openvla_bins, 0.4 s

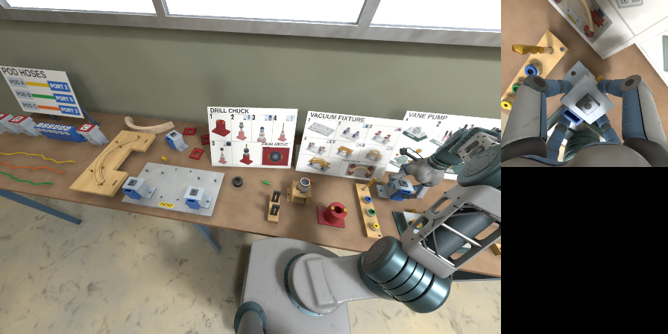R 648 83 712, 0 59 81, 98 16 -11, 66, tips 0 -43 156, 44 0 157, 0 42 156, -45 0 157. Base. Head 10 54. Camera 1548, 0 -59 -81

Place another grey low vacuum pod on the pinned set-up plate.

128 127 126 128 128 128 81 128 128 128 128 128 128 128 128 128 128 128 128 128 128 128 128 128
